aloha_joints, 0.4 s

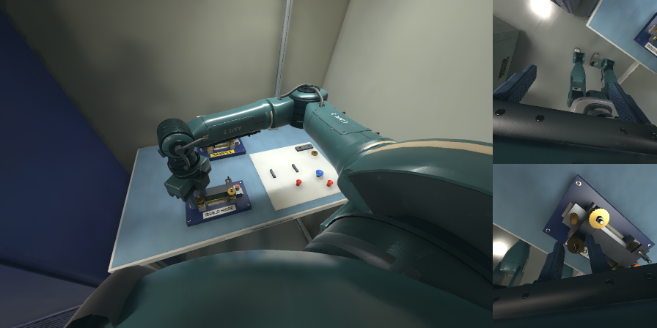R joints 83 31 -90 113 -96 89 -130, 386 -79 76, 0 0 -100, 53 -85 0, 33. L joints 148 55 -109 121 -48 100 -116, 300 217 337, 0 0 -100, 0 -100 0, 110. Torso joints 452. Base. Head -34 46. Camera 96 -46 477, 58 -40 -71, -57 -82 0
[2.583, 0.968, -1.906, 2.114, -0.834, 1.737, -2.028, 1.00, 1.453, 0.547, -1.566, 1.973, -1.684, 1.558, -2.276, 0.30, 0.452, 0.000, 0.000, 0.000, -0.601, 0.795]

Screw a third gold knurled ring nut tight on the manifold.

[2.583, 0.969, -1.906, 2.115, -0.834, 1.738, -2.028, 1.00, 1.429, 0.545, -1.539, 1.974, -1.698, 1.580, -1.711, 0.00, 0.452, 0.000, 0.000, 0.000, -0.599, 0.794]
